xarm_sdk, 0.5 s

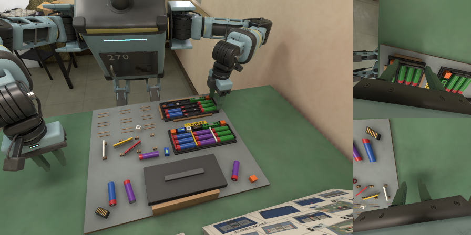R 655 -180 96, 0 0 -100, 30 -95 0, 28. L 389 349 46, 0 0 -100, 99 12 0, 67. Base. Camera 964 91 546, -70 12 -71, 14 99 3
right.set_servo_cartesian([655.3, -180.4, 96.2, 180.0, -0.1, 17.6])
right.set_gripper_position(219)
left.set_servo_cartesian([389.2, 348.9, 46.0, -180.0, 0.1, 96.6])
left.set_gripper_position(521)
base.move(0.0, 0.0, 0.0)

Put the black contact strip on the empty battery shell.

right.set_servo_cartesian([655.4, -180.3, 96.5, 180.0, -0.1, 17.6])
left.set_servo_cartesian([389.3, 349.3, 38.7, -180.0, -0.4, 96.7])
left.set_gripper_position(497)
base.move(0.0, 0.1, 0.0)
